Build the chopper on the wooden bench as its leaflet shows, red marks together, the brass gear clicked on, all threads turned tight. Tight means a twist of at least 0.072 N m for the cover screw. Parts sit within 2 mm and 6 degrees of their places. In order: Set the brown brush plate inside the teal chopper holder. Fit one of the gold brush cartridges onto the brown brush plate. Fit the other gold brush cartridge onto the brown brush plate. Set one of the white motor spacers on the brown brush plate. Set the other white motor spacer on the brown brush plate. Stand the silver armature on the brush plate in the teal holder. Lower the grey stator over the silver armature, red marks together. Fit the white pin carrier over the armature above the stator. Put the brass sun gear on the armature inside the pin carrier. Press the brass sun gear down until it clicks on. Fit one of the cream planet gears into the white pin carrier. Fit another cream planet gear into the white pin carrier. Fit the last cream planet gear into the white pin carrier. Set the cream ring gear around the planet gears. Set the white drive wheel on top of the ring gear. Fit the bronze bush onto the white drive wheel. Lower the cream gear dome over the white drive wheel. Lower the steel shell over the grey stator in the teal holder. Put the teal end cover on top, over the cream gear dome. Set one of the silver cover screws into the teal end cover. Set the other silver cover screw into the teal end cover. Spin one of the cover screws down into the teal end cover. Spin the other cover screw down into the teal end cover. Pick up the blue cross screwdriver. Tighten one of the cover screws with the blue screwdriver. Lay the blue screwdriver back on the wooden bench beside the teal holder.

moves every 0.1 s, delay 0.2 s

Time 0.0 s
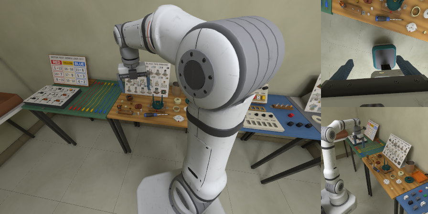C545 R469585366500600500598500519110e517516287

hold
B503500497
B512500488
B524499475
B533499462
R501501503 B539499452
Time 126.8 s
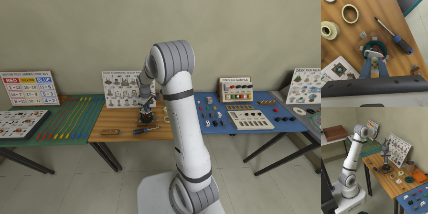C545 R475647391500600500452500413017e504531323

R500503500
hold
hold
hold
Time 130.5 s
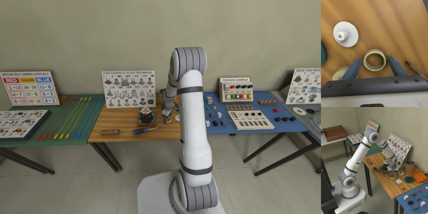C545 R512675391500600500449500414072e518540338

hold
R500500500500500500460
R500500500500500500460
R500500500500500500460
R500499500500500500460
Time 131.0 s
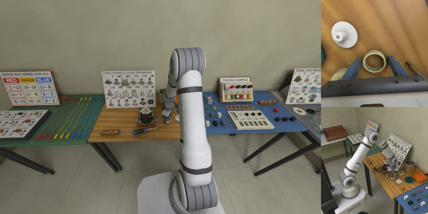C545 R512675391500600500449500414067e518540338

R500499500500500500460
R500500500500500500490
R500500500500500500490
R500500500500500500490
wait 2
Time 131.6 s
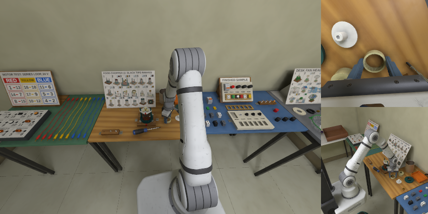C545 R512675391500600500449500414055e518540338

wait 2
R499491500
R496480500500499500500
R490468500500496500500
R484460500500493500500
R478455501500491500500
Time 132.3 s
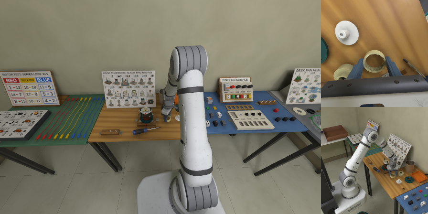C545 R510668391500600500451500413055e518536333

R476454500499491500500
R475455500499490500500
R473458501500489500500
R468465501500488500500
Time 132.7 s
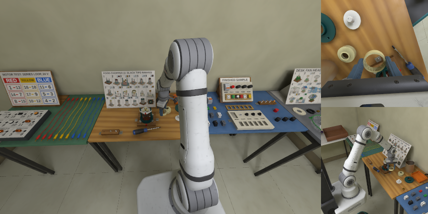C545 R501649391500600500464500407055e515529322

R461473501500485500500
R456485501499483501500
R454494501500482501500
R461506501500485500500
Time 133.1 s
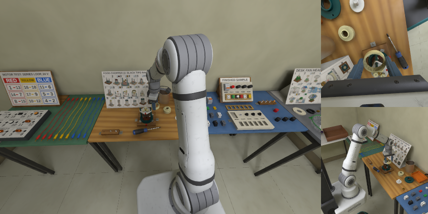C545 R485637392500600500484500401054e510527318

R471514501500489500500
R485517501500494501500
R495515501
R500509499
